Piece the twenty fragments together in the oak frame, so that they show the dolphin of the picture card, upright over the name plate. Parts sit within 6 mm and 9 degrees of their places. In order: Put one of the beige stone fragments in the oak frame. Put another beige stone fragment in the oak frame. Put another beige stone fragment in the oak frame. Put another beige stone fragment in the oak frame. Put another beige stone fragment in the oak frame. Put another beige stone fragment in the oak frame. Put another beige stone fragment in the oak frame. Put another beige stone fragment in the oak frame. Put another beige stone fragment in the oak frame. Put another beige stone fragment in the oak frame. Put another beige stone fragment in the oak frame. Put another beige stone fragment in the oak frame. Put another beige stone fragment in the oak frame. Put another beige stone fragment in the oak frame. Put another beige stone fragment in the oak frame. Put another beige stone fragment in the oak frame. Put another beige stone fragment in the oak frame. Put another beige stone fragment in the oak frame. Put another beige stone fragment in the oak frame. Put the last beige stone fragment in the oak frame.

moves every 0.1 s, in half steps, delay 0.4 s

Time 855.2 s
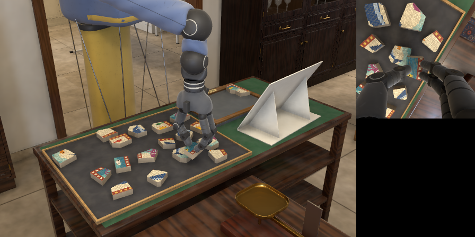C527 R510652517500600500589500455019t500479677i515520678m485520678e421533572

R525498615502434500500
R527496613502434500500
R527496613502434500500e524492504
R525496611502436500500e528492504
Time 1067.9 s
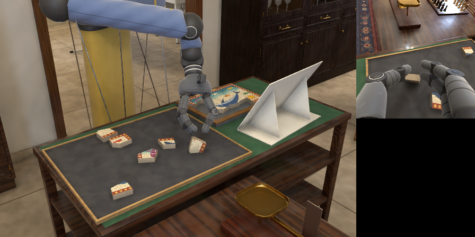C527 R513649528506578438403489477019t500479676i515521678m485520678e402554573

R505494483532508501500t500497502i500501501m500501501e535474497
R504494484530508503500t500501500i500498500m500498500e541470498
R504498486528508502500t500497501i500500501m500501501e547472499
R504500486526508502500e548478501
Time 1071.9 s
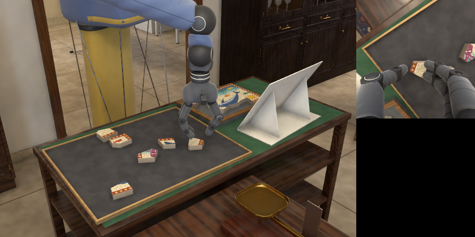C527 R513654538500600499400500504037t500469677i515530679m485529678e414533572

hold
hold
R497504495500502500500t500501500i500498500m500499500
R496514487
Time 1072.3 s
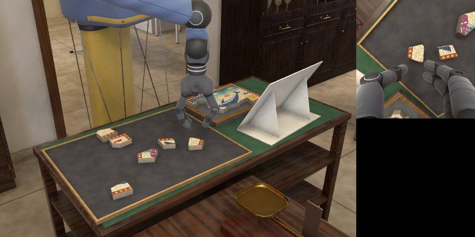C527 R512653546500600499402501518038t500469677i515530679m485529678e412533571

R493520479500502500500
R494522473500502500500
R495524477500502500500
R496524483498502500500
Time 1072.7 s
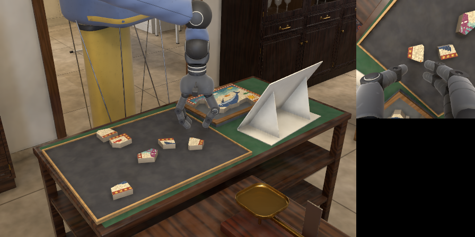C527 R512654545500600500402500518037t500470677i515529679m485529678e412534571

R497520493498502500500
R500514502
R500508502
R500504502
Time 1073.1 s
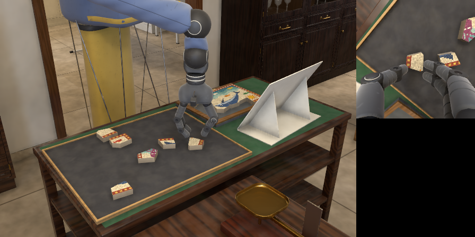C527 R510660540500600500402500520036t500470677i515528678m485528678e414537572

hold
hold
Rt500504500i500495500m500495500
Rt500505500i500494500
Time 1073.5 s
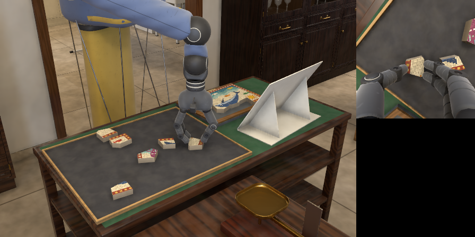C527 R510664539500600500402500520036t500470677i515528678m485528678e414538572

Ri500494500m500494500
Rt500505500i500494500m500494500
Rt500505500i500493499m500494499
Rt500501500i500493499m500493499
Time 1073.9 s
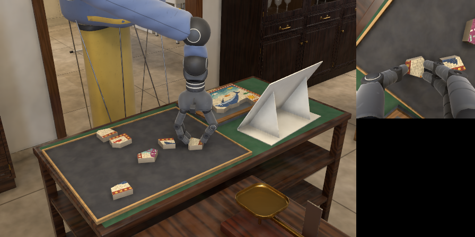C527 R510664539500600500402500520031t500472677i515525679m485527679e414538572

Ri500498499m500498499
Rt500506498i500495498m500495498
Rt500511496i500492497m500492497
Rt500514495i500489496m500489496
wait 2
R499486504
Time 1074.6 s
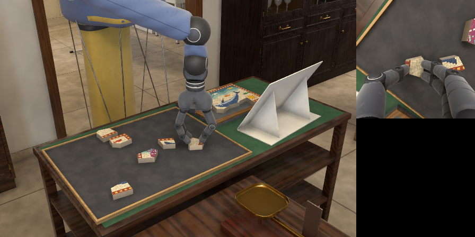C527 R510663539500600500402500520025t500475677i515522679m485524678e414538572

R501470506
R506454515500502500500
R512448530500506500500
R521456550500510500500
R530468569500514500500e526468500
R541482589500518500500
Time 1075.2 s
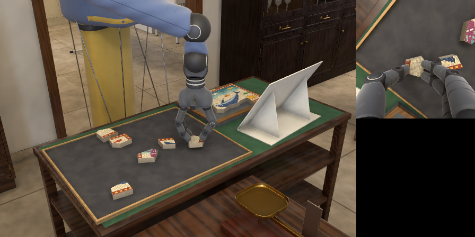C527 R511658540500600500402500521025t500475677i515522679m485524678e413536572

R553490603500522500500
R556498610502522502500e564490508
R561496606502522500500
R563494605500524500500e571494513
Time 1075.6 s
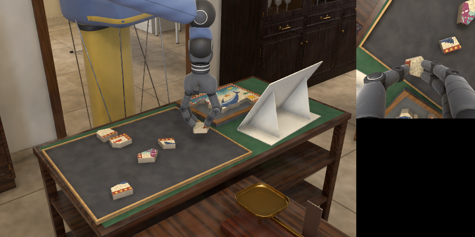C527 R518652554501600499405501531025t500475677i515522679m485524678e416531572

R563498605500524500500e575502515
R571496602500522500500e584498519
R572498598502522500500e591488526
R576496597500522500500e593488528
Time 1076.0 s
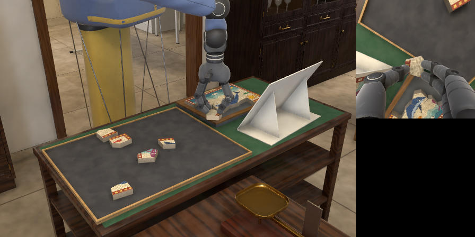C527 R531652576500600499412500547025t500475677i515522679m485524678e430529573

R575502594500522500500e590510532
R568506583500520500500e582518533
R562510570500518498500
R552510555500514498500
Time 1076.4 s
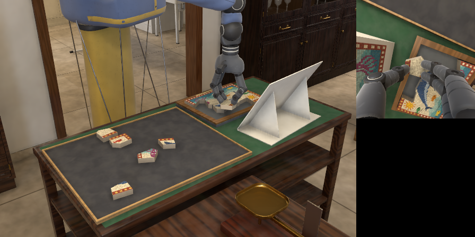C527 R548652597500600499421500562025t500475677i515522679m485524678e450527578

R536510540500510498500
R522508528500506500500
R512504516500504500500
R507498509
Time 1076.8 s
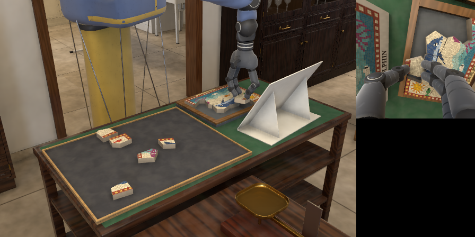C527 R562655611500600499431500572025t500475677i515522679m485524678e466530584

R501496504500500498500
hold
hold
R501498504
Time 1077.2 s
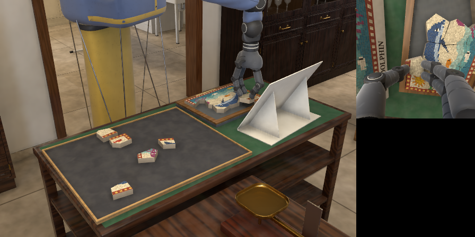C527 R566656615499600500433500574025t500475677i515522679m485524678e470532586

R501498504500498500500
R502500502
R500502502
R499506504
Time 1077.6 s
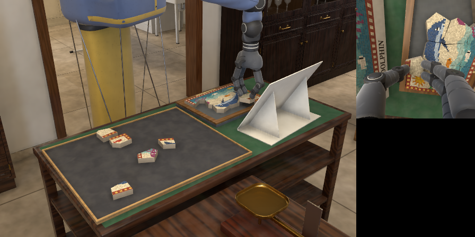C527 R566656615500600500433500574025t500475677i515522679m485524678e470532586

R499508504
R499506504
R499502508500502500500
R498500512500504500500
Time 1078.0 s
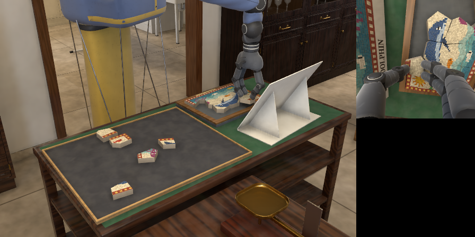C527 R566658615500600500432500574025t500475677i515522679m485524678e470533586

R498500512500504500500
R498502510
R499506506
R499506504
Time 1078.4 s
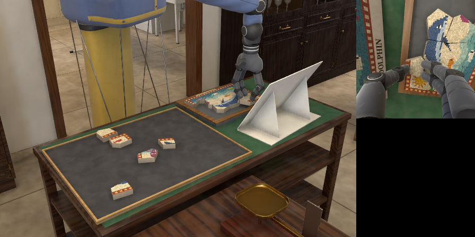C527 R566659616500600500433500575025t500475677i515522679m485524678e470534587

R500504502
R500500502
hold
Rt500512496i500490497m500490497
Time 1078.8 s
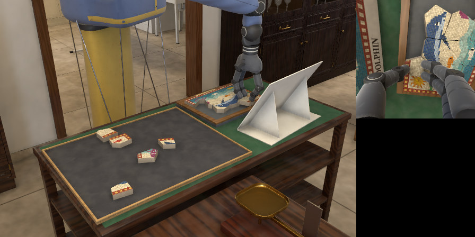C527 R566661617500600500434500575025t500475677i515522679m485524678e471535587

Rt500506498i500496498m500495498
Rt500499499i500503499m500501499
Rt500497500i500505500m500503500
Rt500496500i500506500m500504500
Ri500504500m500503500
Rt500499500m500501500
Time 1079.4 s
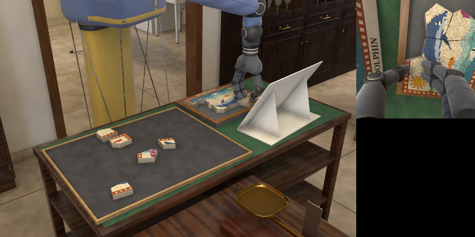C527 R566661617500600500434500575025t500475677i515522678m485524678e471536587

hold
hold
R500488502t500498500i500502500m500502500
R496478499
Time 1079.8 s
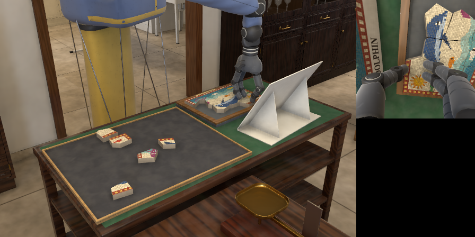C527 R566661617500600500434500575033t500471677i515527678m485527678e471536587

R489470492498502500500i500501500
R480468483t500499500i500501500e481480489
R467472467m500501500e467478481
R453480452
R437490434
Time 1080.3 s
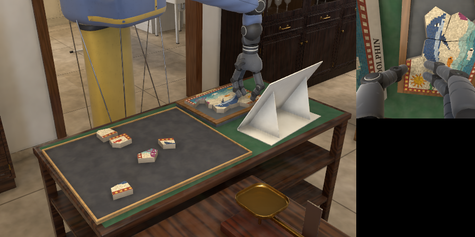C527 R565658616500600500435500576037t500470677i515529678m485529678e469534586

R425496422
R420496417502502500500
R420498417
R422498417500502502500e421494476
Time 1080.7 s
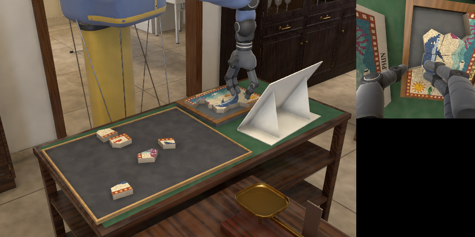C527 R555654606500600499435501576038t500469677i515530678m485530678e457530581

R422496417e424490480
R422494415e420494482
R422496417498502500500
R422498417
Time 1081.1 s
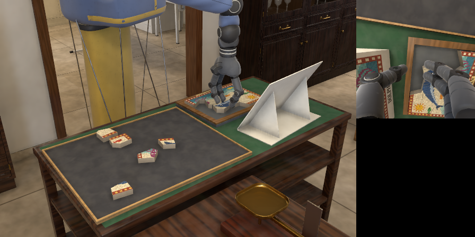C527 R538654588500600500436500576038t500469677i515530678m485530678e438529575

R422496417
R422496415500502502500e431498491
R422496417e440500497
R422496417e438500497
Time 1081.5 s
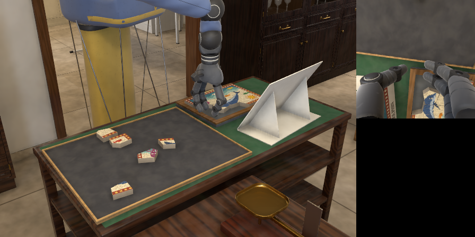C527 R520654569500600500436500577038t500469677i515530678m485530678e419528572

R422496417500502500500e439504499
R422494417e445498500
R421498419
R430494427
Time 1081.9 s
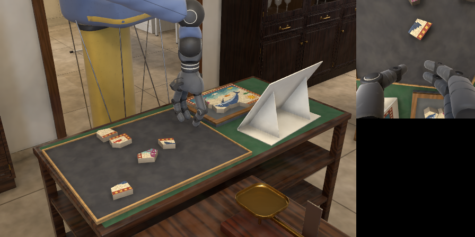C527 R502654551500600500437500578038t500469677i515530678m485530678e403528571

R439496438498502502500
R453492450
R465492464
R477492478
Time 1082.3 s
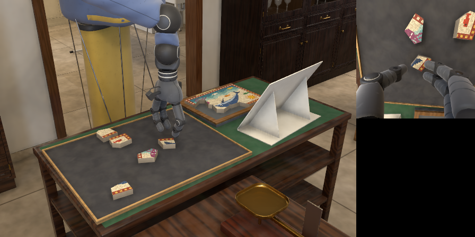C527 R485654533500600501438499578038t500469677i515530678m485530678e392527572

R486494488
hold
R498496502
hold
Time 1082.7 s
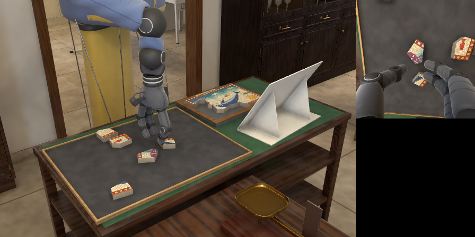C527 R477653524500600500438500579038t500469677i515530678m485530678e387528573

hold
R496504499e504516499
R490514497t500504499i500497499m500497499e502518498
R487520492t500502500i500498500m500498500
R487518490t500504499i500497499m500497499
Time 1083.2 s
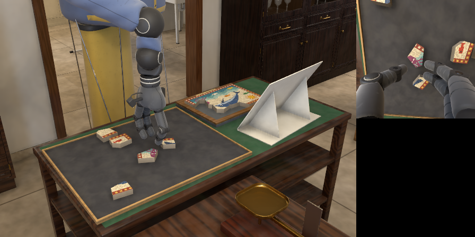C527 R476653524500600500438500579038t500469677i515530678m485530678e387528573

R487522494t500499500i500501500m500501500
R489524494i500500501m500500501
R494520497
R498516502
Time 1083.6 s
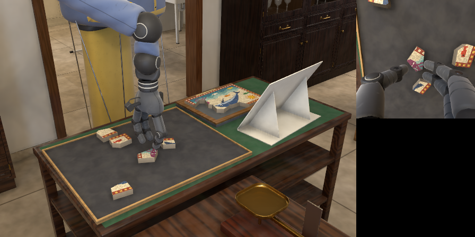C527 R473657522499600500438500579033t500472676i515528678m485528678e387530573

R499508504
R499504504
hold
hold
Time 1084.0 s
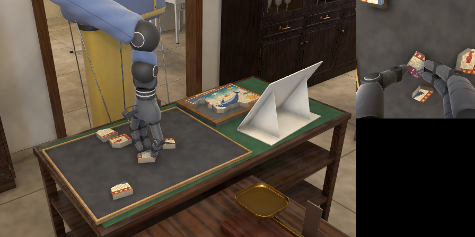C527 R472663520499600500438500579035t500471676i515528678m485528679e387533573

Rt500503501i500495500m500495500
Rt500504501i500494500m500494500
Rt500504500i500494499m500494499
Rt500506499i500493499m500493499
Rt500506499i500497499m500493499
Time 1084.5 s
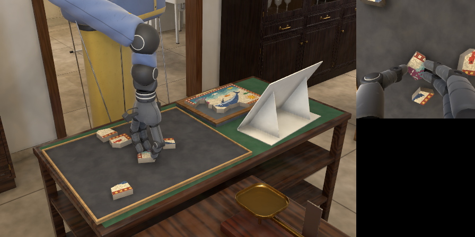C527 R472664521500600500438500579034t500471676i515528679m485528679e387533573

Rt500501500i500499500m500499500
Rt500505498i500496498m500496498
Rt500509496i500492497m500492497
Rt500512496i500490497m500490497
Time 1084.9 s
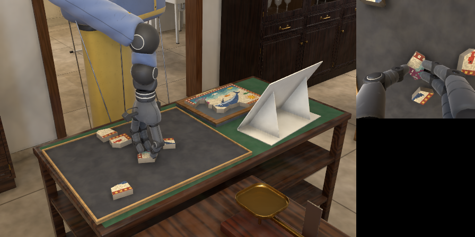C527 R472663521499600500438500579026t500475677i515523679m485523679e387533573

Rt500512496
Rm500490497
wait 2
R501482504
R503468507
R506454515
R510450528500496500500
R519456545500492500500
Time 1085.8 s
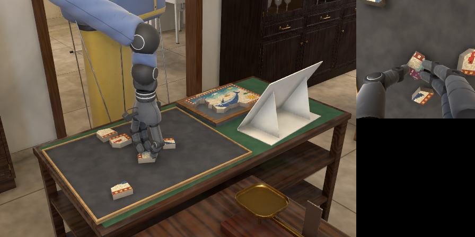C527 R472662521499600500438500579026t500475676i515523678m485523678e387533573

R531468563500490500500e506490499
R540484585500488500500e514490498
R548492598500486500500
R551496605502486500500
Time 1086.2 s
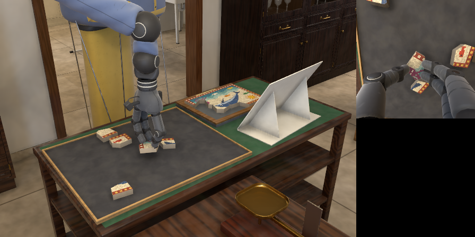C527 R475653526500600499436500577026t500475676i515523679m485523678e384530573

R548498607502486500500
R548496607502484500500
R550496607502484500500e545498497
R550496607502484500500e549494495
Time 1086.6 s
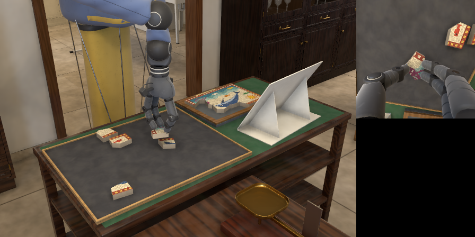C527 R485652546500600499429501570026t500475676i515523679m485523678e387528573

R549496605500484500500e551500498
R550496607500484500500e559502499
R548500607502486500500e559506499
R551496605502486498500e564498502
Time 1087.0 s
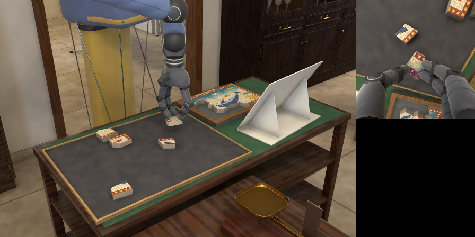C527 R497652568500600499421500561026t500475676i515523679m485523678e396528572

R549502605502484500500
R544506596502486500500
R538508583500488500500
R528510565500490500500
